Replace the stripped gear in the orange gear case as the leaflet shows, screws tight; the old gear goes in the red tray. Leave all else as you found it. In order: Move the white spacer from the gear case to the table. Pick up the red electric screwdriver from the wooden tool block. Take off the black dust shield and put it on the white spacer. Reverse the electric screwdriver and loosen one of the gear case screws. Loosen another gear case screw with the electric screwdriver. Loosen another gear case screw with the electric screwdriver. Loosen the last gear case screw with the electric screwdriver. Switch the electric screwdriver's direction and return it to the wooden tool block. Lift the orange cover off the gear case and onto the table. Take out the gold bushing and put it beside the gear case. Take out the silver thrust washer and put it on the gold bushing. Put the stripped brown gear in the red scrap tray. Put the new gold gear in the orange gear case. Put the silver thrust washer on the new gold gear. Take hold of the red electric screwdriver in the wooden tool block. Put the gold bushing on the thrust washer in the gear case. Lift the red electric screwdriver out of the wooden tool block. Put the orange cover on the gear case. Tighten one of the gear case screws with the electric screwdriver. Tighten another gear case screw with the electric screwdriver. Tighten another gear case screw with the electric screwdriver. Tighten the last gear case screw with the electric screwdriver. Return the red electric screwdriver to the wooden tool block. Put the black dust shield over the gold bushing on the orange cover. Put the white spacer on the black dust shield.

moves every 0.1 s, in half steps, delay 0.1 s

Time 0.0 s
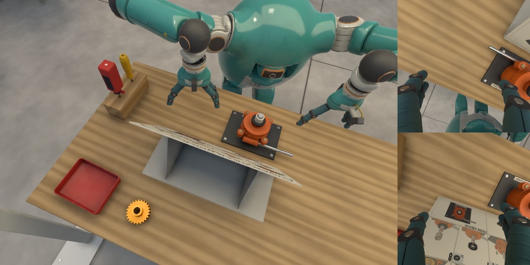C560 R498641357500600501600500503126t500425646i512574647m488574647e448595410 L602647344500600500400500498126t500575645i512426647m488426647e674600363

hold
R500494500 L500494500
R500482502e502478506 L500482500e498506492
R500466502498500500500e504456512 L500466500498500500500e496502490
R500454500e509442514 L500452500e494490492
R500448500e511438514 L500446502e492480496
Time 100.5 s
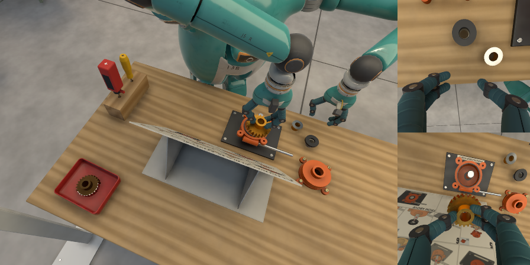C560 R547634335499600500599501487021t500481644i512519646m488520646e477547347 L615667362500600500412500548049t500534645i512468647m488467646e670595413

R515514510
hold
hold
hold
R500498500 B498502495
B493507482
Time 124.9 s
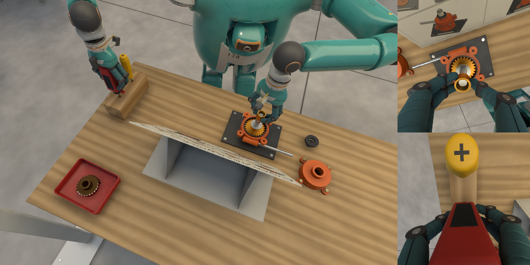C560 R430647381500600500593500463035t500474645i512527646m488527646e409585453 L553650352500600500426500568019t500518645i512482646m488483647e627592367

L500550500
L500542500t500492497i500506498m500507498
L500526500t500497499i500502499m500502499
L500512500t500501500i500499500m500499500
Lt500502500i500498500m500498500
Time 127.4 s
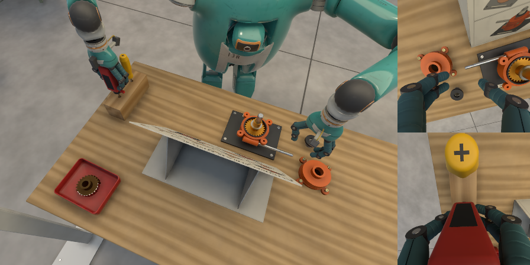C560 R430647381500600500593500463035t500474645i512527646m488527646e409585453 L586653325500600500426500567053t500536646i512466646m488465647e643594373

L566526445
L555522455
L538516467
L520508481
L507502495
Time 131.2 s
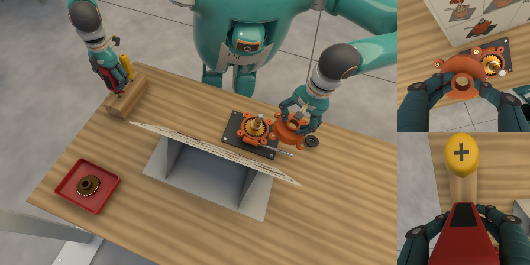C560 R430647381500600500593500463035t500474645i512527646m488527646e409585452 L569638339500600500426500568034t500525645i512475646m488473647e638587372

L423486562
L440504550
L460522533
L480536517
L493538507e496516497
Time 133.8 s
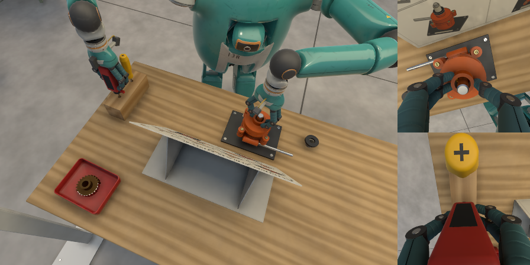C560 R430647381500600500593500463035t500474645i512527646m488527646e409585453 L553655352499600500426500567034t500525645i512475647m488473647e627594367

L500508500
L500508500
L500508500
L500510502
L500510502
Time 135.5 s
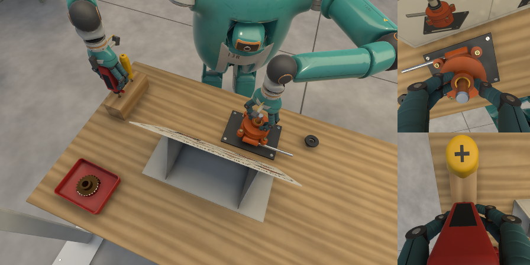C560 R430647381500600500593500463035t500474645i512527646m488527646e409585453 L553659352500600500426500567033t500525645i512475646m488474647e626597367

R500442500 Lt500502500i500498500m500498500
R500442500 Lt500503500i500497500m500497500
R504444500500498500500 L500496500t500501500i500499500m500499500
R514450498500494500500e498500482 L500476500t500505500i500495500m500495500
R530458496500486500500e497500476 L502452500500498500500t500510500i500491500m500492500
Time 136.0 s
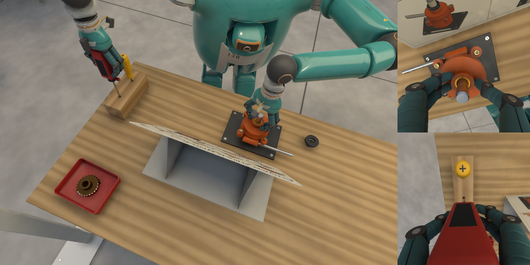C560 R430632381500600500593500463035t500474645i512527646m488527646e409584452 L553659352500600500427500568039t500528646i512473646m488471647e626597367

R560476493500470500500 L504434500
R585492489500458500500 L510432499
R599500488500452500500 L535450494
R601500487500450500500 L565478490
R601500489500450500500 L585504485
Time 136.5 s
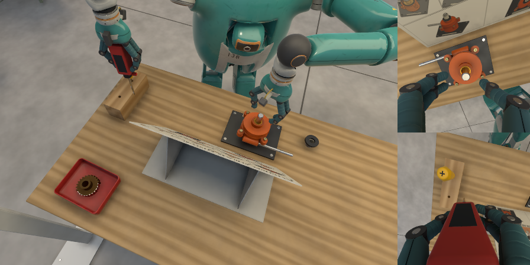C560 R445625379500600500599500488035t500474645i512527646m488527646e409580441 L554645352500600500426500568057t500538646i512464646m488463647e629589368

R601500489500452500500 L593522482
R599500488500452500500 L593536484
R599500488500452498500 L591542485502500500500
R599500488500452498500e540458414 L589544485
R599500488500450500500e549456411 L589544485
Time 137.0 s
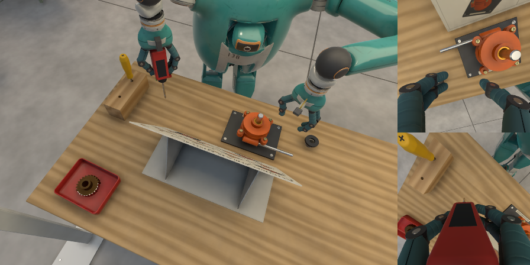C560 R472626375499600500594501534035t500474645i512527646m488527646e415571419 L578649347500600500426500568057t500538646i512464646m488463647e649592377

R599500488500450500500e558460412 L587542485
R599502488500452498500e564468415 L581540486
R599500488500452498500e571470421 L563530490
R599498490500450498500 L543520493
R599500490500452498500 L522512497
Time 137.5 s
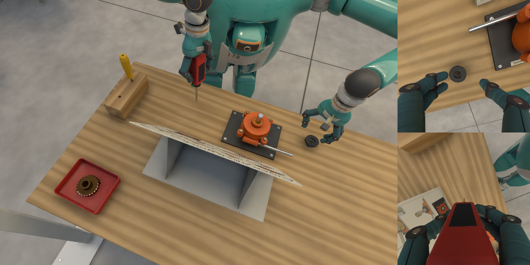C560 R503626372500600500565500576035t500474645i512527646m488527646e432560394 L602661343500600501426500568057t500538646i512464646m488463647e663596388

R599500488498452498500
R597500488498452500500e589490440 L500500500
R597500488500452500500e592496446
R595500488500452498500e589502455
R588500491500456498500e582504464
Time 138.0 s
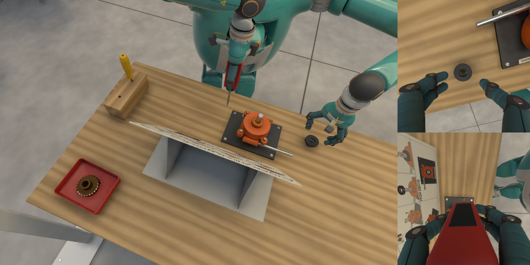C560 R527627369500600500528500596035t500474645i512527646m488527646e456558376 L605662343500600501426500568057t500538646i512464646m488463647e664596389

R570498493498466498500e567504475
R550500494498476498500e546504484
R524500497500488498500e523504491
R506494499e504498500
Re500498500
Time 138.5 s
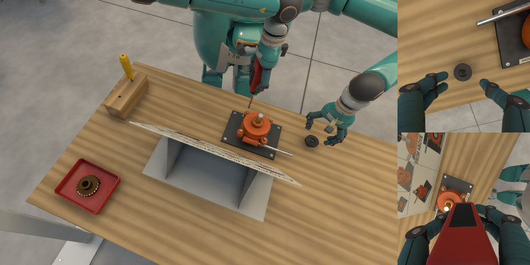C560 R546628366500600500495500600035t500474645i512527646m488526646e472559370 L605663343500600501426500568057t500538646i512464646m488463647e664596389

R500500500500500500500
R500498500
hold
hold
R500500500
R500508496
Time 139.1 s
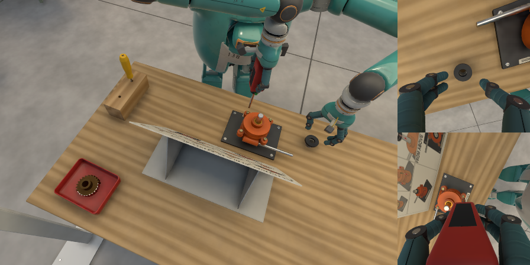C560 R546627366501600500495500600035t500474645i512527646m488526646e472559370 L605662343500600501426500568057t500538646i512464646m488463647e664596389

R499518494
R498524496
R498526498
R500524498
R500522500
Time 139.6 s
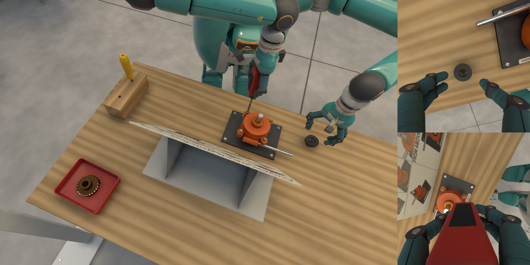C560 R546633365501600500495500600035t500474645i512527646m488526646e472562368 L605662343500600501426500568057t500538646i512464646m488463647e664596389

R500524500
R498524500t500532485i500476492m500477493
hold
hold
hold
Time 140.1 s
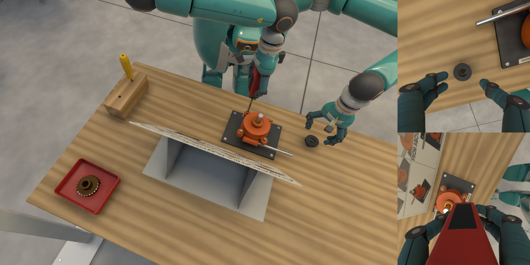C560 R547633366501600499495501600035t500474645i512527646m488527645e472562368 L605663343500600501426500568057t500538646i512464646m488463647e664596389

hold
R496516499
R496506499
R498502498
R500508500
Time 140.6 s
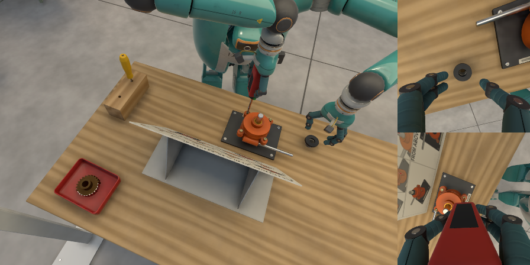C560 R546633366501600500495500600035t500475645i512527646m488527646e472562368 L605663343500600501426500568057t500538646i512464646m488463647e664596389

R500514500
R498518500
R498522498
R498524498
hold
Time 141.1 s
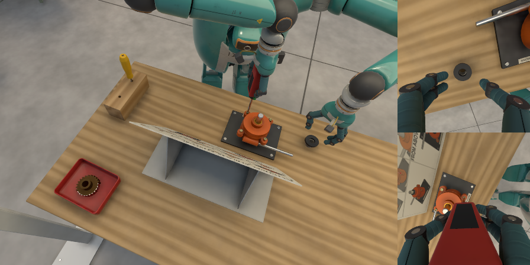C560 R547634366501600499495501600035t500475644i512528646m488527646e472563368 L605662343500600500426500568057t500538646i512464646m488463647e664596389

R496524499
hold
R496526499
hold
hold
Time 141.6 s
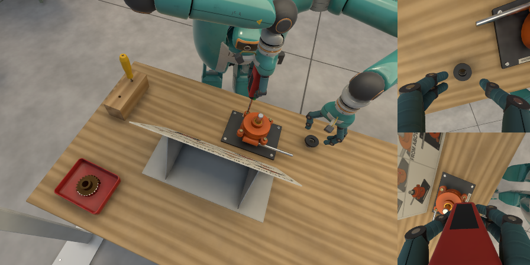C560 R546634366501600500495501600035t500475644i512528646m488528646e472563368 L605663343500600501426500568057t500538646i512464646m488463647e664596389

hold
hold
hold
hold
R498524500
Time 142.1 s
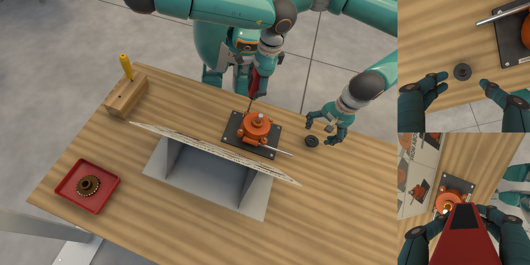C560 R546634366501600500495500600035t500475644i512528646m488527646e472563368 L605662343500600500426500568057t500538646i512464646m488463647e664596389

hold
R498524498
R496526499
hold
hold
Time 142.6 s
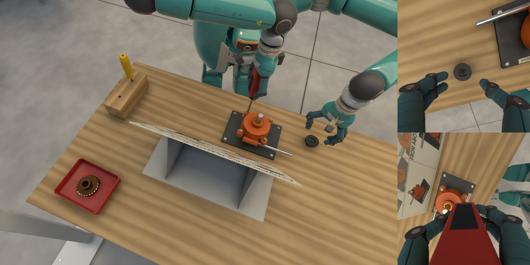C560 R547634366501600500494501600035t500475644i512527646m488528646e472563368 L605662343500600500426500568057t500538646i512464646m488463647e664596389

hold
hold
R494508497502496502500
R494490497502490502500
R496472499500494500500
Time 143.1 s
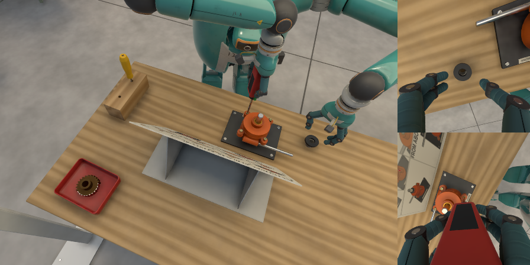C560 R547634366501600500490501600035t500475644i512528646m488528646e472564367 L605663343500600501426500568057t500538646i512464646m488463647e664596389

R498452496
R490456481
R481474458
R475490433e486504502
R480502418
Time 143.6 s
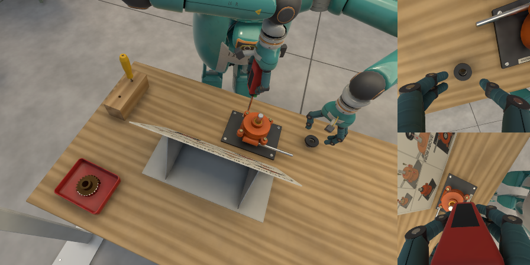C560 R544626361501600499487501599035t500475644i512528646m488528646e469562369 L605662343500600500426500568057t500538646i512464646m488463647e664596389

R506504419
R535502425500502500500
R559506442500508502500
R568508465500514500500e577506486
R560508480498512500500e562502494
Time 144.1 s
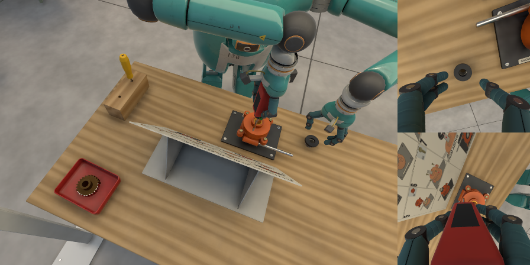C560 R548627341501600501490499600035t500475644i512528646m488528646e477566365 L605662343500600500426500568057t500538646i512464646m488463647e664596389

R543504489498508500500e544504497
R520504496e522504497
R506500499e504502500
Re498496502
hold
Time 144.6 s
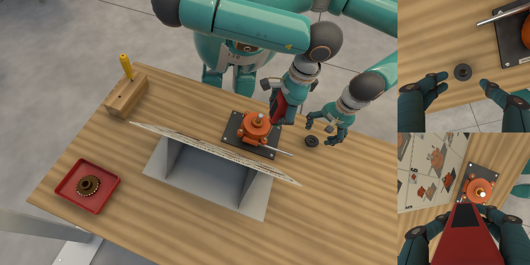C560 R558628338500600500497500600035t500475644i512528646m488528646e488567364 L605662343500600500426500568057t500538646i512464646m488463647e664596389

hold
hold
hold
hold
R502508504
R503518506
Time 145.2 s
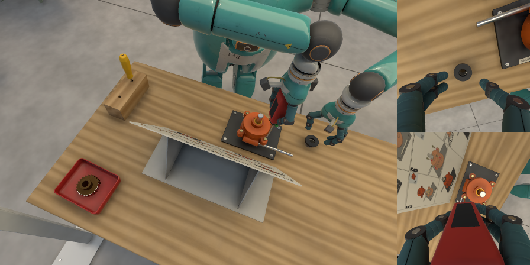C560 R558628338501600500497500600035t500475644i512528646m488528646e488567364 L605662343500600500426500568057t500538646i512464646m488463647e664596389

R502524504
R500526500
R500524500
R500522500
R500524500
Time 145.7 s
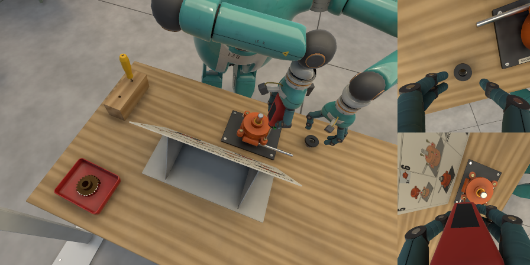C560 R558633338501600500497500600035t500475644i512528646m488528646e487569363 L605662343500600500426500568057t500538646i512464646m488463647e664596389

R500526500
hold
R498526500
hold
hold
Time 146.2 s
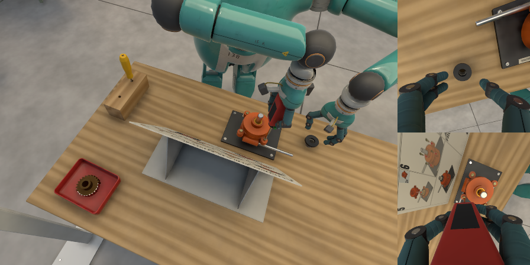C560 R559633339501600499497501600035t500475644i512528646m488528646e487570363 L605663343500600501426500568057t500538646i512464646m488463647e664597389

hold
R498520498
R498508498
R498506500
R498512500
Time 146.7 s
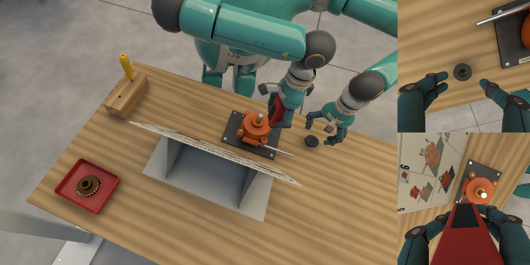C560 R559634338501600500497500600035t500475644i512528646m488528646e487570363 L605663343500600501426500568057t500538646i512464646m488463647e664597389

R498518500
R498522500
R500524500
R500528500
R498528500
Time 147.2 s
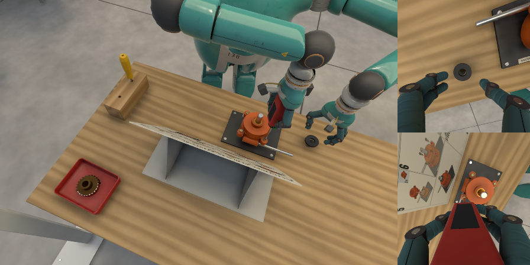C560 R559634339501600499497501600035t500475644i512528646m488528646e487570363 L605662343500600500426500568057t500538646i512464646m488463647e664596389

R498530500
R498530498
hold
hold
hold
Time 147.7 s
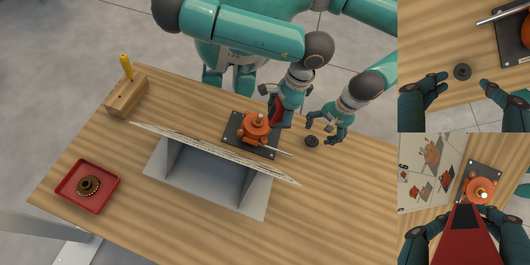C560 R559634339501600499497501600035t500475644i512528646m488528646e487571363 L605662343500600500426500568057t500538646i512464646m488463647e664596389

R498530500
hold
hold
hold
R498530498
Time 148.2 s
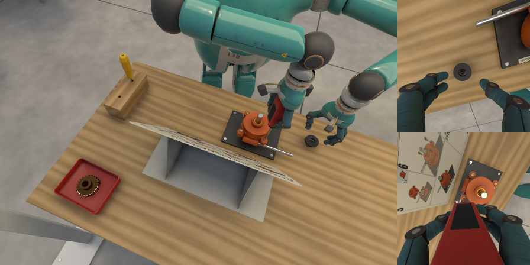C560 R559634339501600499497501600035t500475644i512528646m488528646e487571363 L605662343500600500426500568057t500538646i512464646m488463647e664596389

hold
R498530500
hold
hold
hold
hold
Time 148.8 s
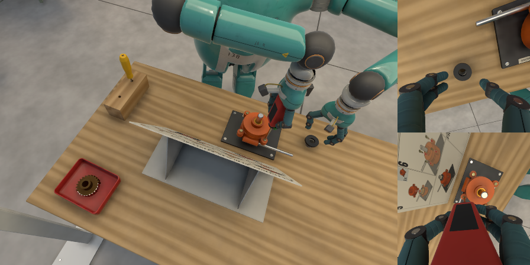C560 R559635339501600499495501600035t500475644i512527646m488528646e488571363 L605662343500600500426500568057t500538646i512464646m488463647e664596389

hold
R494514499502498500500
R494498499502492502500
R496476499502496502500
R500456504
R509454525502504498500
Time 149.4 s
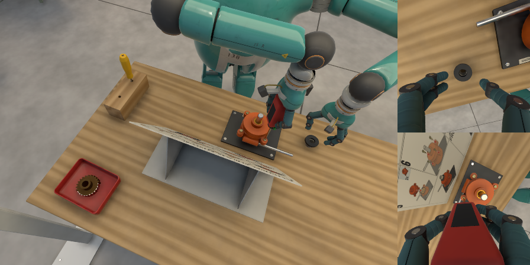C560 R558633338500600500490500600035t500475644i512528646m488528646e487571363 L605663342500600501426500568057t500538646i512464646m488463647e664597389

R518476548502508500500e505478509
R526494565502510500500e511478509
R529506573504512500500e511484507
R522510562504510498500e510494503 Le500496500
R515504542502506498500e508494503
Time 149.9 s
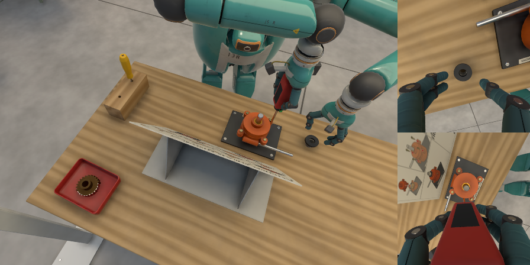C560 R563628352501600501498499600035t500475644i512528646m488528646e489565365 L605662343500600501426500568057t500538646i512464646m488463647e664597389

R509500523
hold
hold
hold
hold
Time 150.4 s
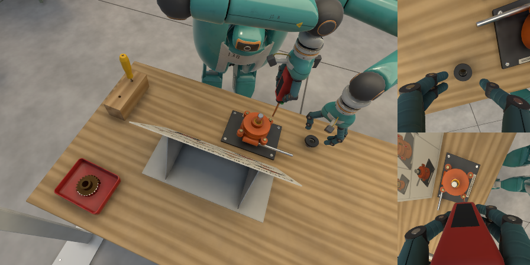C560 R566628358502600502500498600035t500475644i512528646m488528646e490564365 L605662343500600500426500568057t500538646i512464646m488463647e664596389

hold
hold
hold
R500500500
R500502500
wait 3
R502504500498498502500
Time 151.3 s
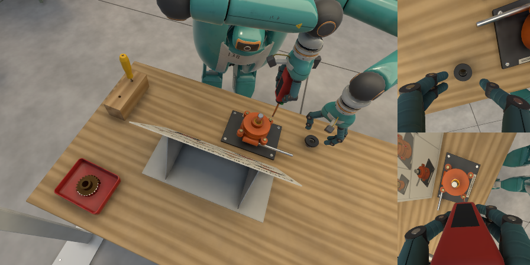C560 R566629358502600502500498600035t500475644i512528646m488528646e490564365 L605662343500600500426500568057t500538646i512464646m488463647e664596389

R504512501499492506500
R504518501499492506500
R502524500498496502500
R500524500 L500500500
R498522500
